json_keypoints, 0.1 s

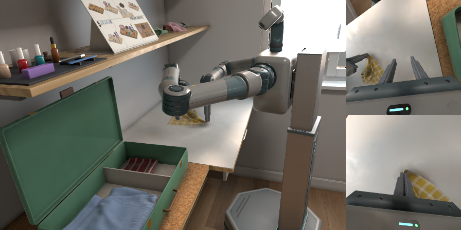R 458 -21 37, 0 1 -100, 65 76 1, 2. L 450 305 197, 0 -23 -97, 0 97 -23, 50. Base. Camera -290 1413 738, 54 -75 -38, -83 -56 -7
{"right": {"points": [457.8, -22.2, 156.9, 451.0, -29.6, 36.8, 465.3, -13.1, 37.0]}, "left": {"points": [449.5, 332.4, 313.7, 449.6, 339.0, 188.9, 449.9, 271.0, 204.8]}, "base": [0.0, 0.0, 0.000]}

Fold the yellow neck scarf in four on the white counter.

{"right": {"points": [445.3, -50.4, 157.0, 439.4, -59.2, 37.0, 451.5, -41.3, 37.1]}, "left": {"points": [447.5, 337.5, 313.2, 447.8, 342.3, 188.3, 448.1, 274.6, 205.2]}, "base": [0.3, 0.0, 0.000]}
